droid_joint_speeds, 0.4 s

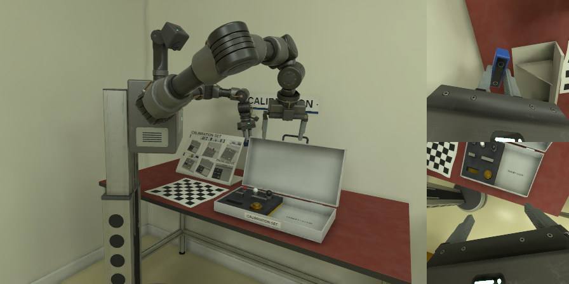R joints 127 48 -109 107 -72 34 70, 499 -274 401, 3 34 -94, 100 -9 0, 110. L joints 110 67 -115 86 -75 8 49, 518 557 234, 16 -4 -99, -86 -50 -12, 25. Torso joints 802. Base. Camera 231 -1227 553, 4 98 -19, 100 -3 3

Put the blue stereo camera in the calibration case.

[0.00, 0.00, 0.00, 0.01, 0.00, 0.00, 0.00, 0.00, 0.54, -0.38, -0.24, 0.23, -0.02, 0.26, 0.27, 0.86, 0.001, 0.000, 0.000, 0.000]
